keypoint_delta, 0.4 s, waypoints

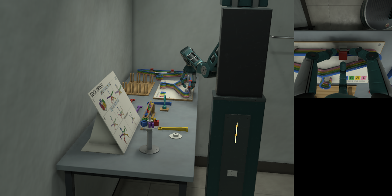R 291 626 2238, -3 100 1, -63 -1 -78, 40, tips 0 -28 152, 24 14 152, -25 14 152. Base. Camera 1528, 0 30 95, 100 -1 0

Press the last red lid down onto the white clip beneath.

R498486501503501504497501497t500500500i500500500m499500500
